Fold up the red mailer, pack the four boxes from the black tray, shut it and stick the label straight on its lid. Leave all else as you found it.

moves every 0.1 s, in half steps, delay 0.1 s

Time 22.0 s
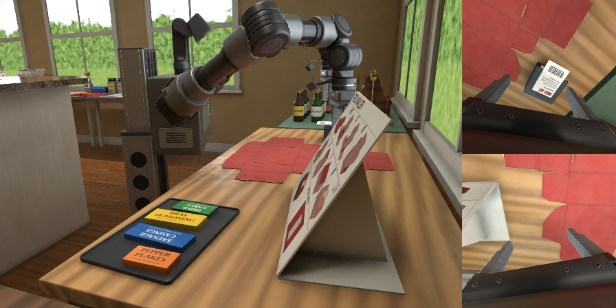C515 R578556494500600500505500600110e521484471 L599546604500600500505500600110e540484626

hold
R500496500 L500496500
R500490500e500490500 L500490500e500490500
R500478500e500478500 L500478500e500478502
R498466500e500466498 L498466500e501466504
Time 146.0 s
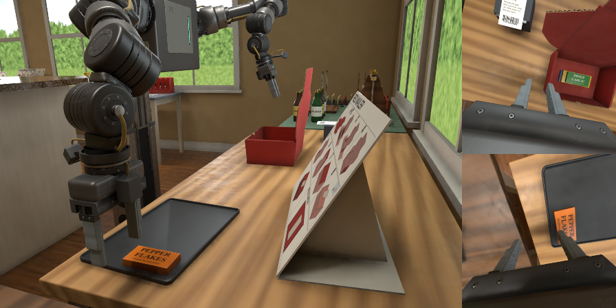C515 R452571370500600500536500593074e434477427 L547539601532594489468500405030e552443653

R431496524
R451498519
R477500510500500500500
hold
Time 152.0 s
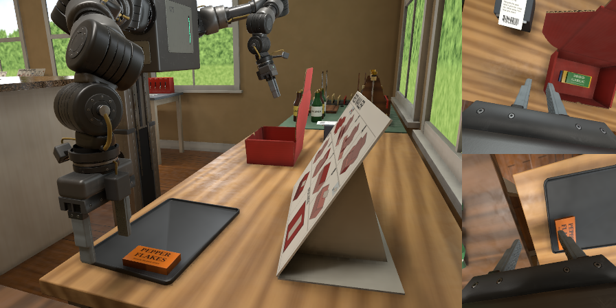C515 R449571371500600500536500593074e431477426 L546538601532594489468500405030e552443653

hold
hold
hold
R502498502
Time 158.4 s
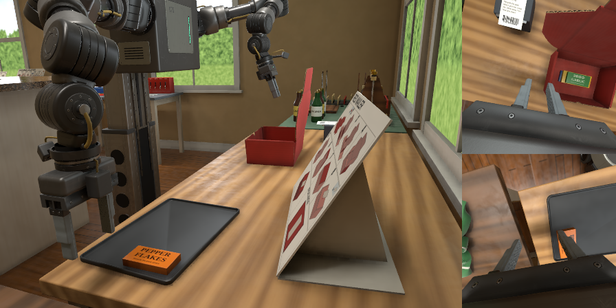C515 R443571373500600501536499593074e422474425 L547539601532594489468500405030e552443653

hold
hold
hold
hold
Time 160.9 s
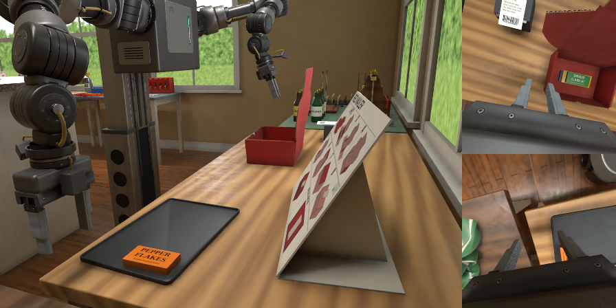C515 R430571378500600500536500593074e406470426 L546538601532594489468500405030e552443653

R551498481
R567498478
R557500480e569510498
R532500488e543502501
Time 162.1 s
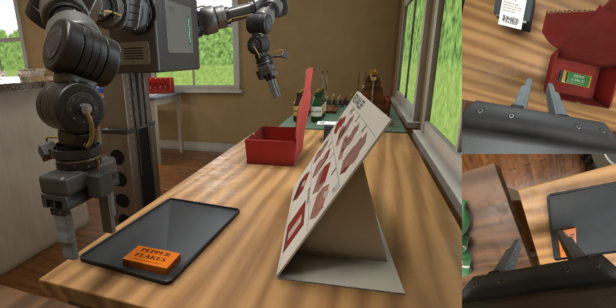C515 R442571374500600500536500593074e420473425 L546538601532594489468500405030e552443653

R502502500
hold
R500500500
hold
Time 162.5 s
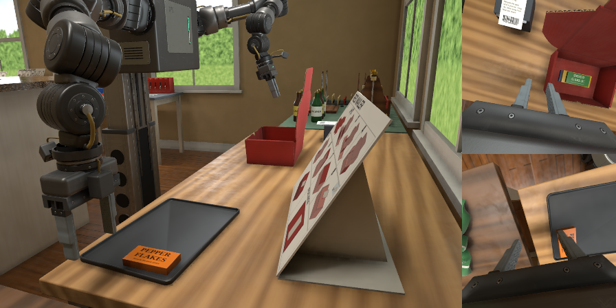C515 R442571374500600500536500593074e421474425 L546538601532594489468500405030e552443653

R483498507
R454498518
R433498524
R429498525
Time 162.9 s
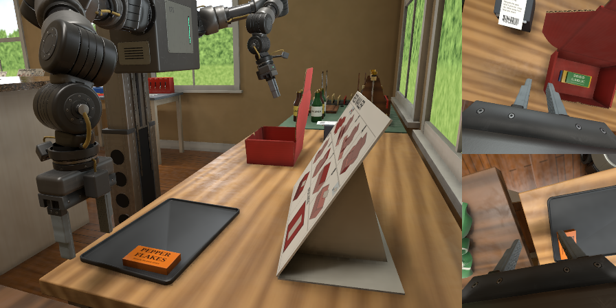C515 R437571376500600500536500593074e411471426 L547539601532594489468500405030e552443653

R449498519
R475500510
R496500503
hold
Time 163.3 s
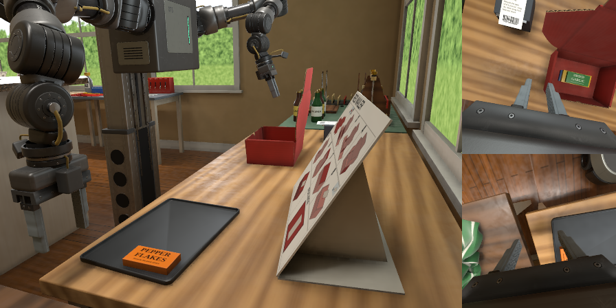C515 R428571379500600500536500593074e404470427 L546538601533594489468500405030e552443653

hold
R527500491
R552500483
R565500478
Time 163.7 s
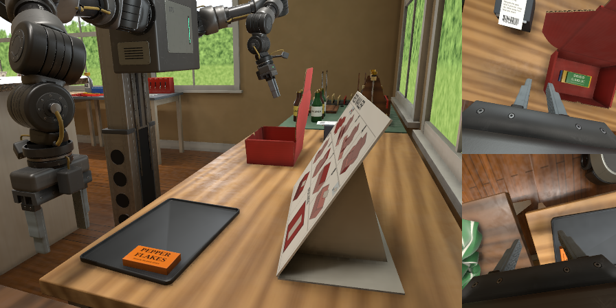C515 R431571378500600500536500593074e409471426 L546538601533594489468500405030e552443653

R555500480
R534500488
hold
hold
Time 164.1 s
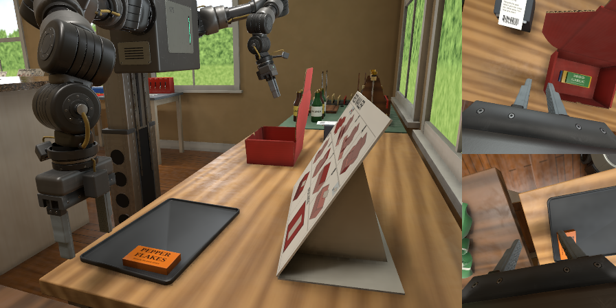C515 R441571374500600501536499593074e418474425 L547539601532594489468500405030e552443653

hold
hold
R475500508
R450500517
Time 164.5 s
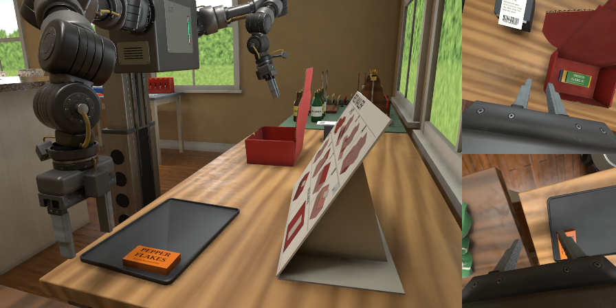C515 R440571375500600500536500593074e417473425 L546538601532594489468500405030e552443653

R437498521
R448498517
R470500511
hold
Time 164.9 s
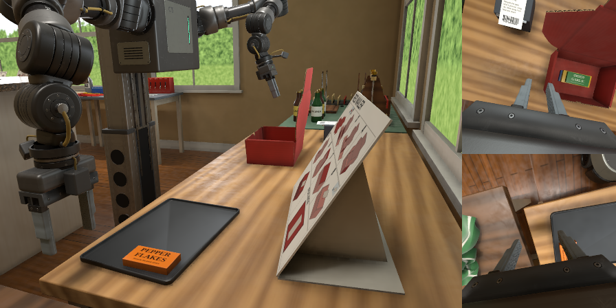C515 R430571378500600500536500593074e407470426 L546538601533594489468500405030e552443653

hold
hold
hold
hold
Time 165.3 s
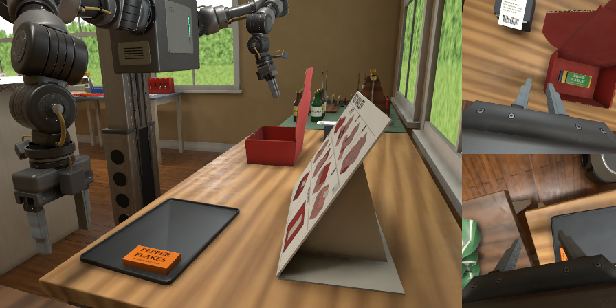C515 R429571378500600500536500593074e405470426 L546539601532594489468500405030e552443653

R498498500
R498498500
hold
hold
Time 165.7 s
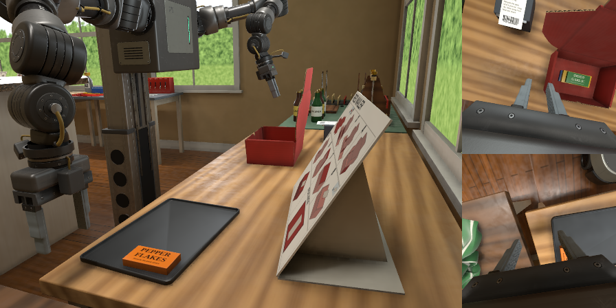C515 R429571378500600500536500593074e405470426 L546538601532594489468500405030e552443653

hold
R525500492
R551500481
R565500478
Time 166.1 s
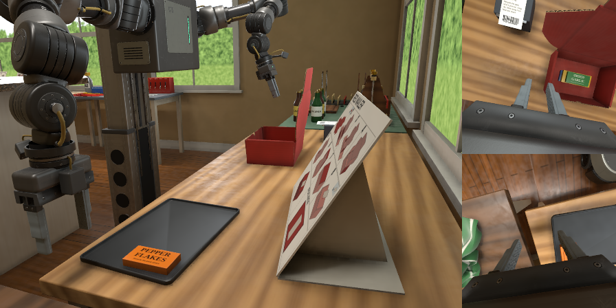C515 R433571377500600500536500593074e410472426 L546538601533594489468500405030e552443653

R557500480
R534500488
hold
hold
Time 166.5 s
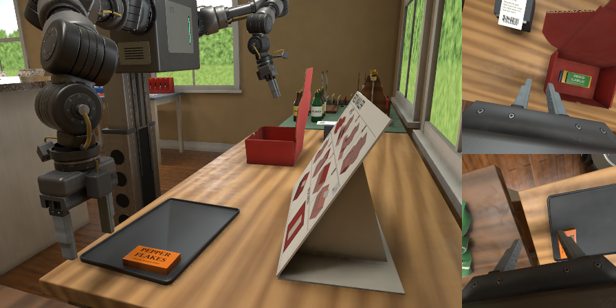C515 R441571374500600501536499593074e419474425 L547539601532594489468500405030e552443653

hold
hold
hold
R502500500
